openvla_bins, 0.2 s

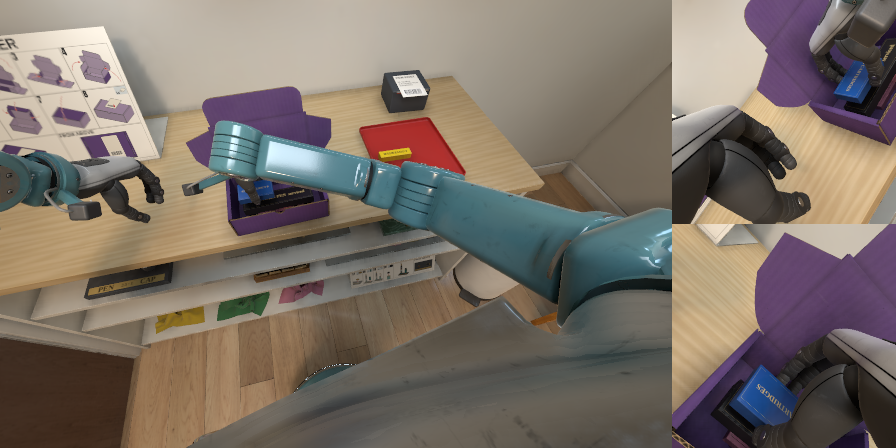R -181 -78 584, 0 53 85, -28 -81 51, 41, tips 15 18 124, 21 74 125, 4 74 125. L -337 -31 472, 0 54 84, -10 84 -53, 26, tips 15 -26 125, 21 -67 125, 4 -67 126. Base. Camera 528, 0 -53 -85

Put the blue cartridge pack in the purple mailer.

128 133 136 128 128 128 70 128 128 128 128 128 128 128 128 128 128 128 128 128 128 128 69 128 128 128 128 128 128 128 128 128 128 128 128
